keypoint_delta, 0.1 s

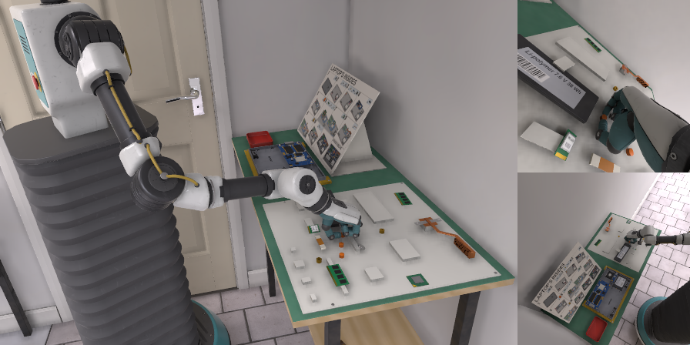R 171 647 857, 7 100 1, 98 -7 18, 1, tips 17 34 105, 18 58 108, 6 44 70, -10 40 62, -22 40 56. Base. Camera 642, -3 46 89, 100 7 0

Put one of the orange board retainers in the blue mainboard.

R499502500505500501496500499t501501500i500498499m500500499r500501498l500500499 B500500500
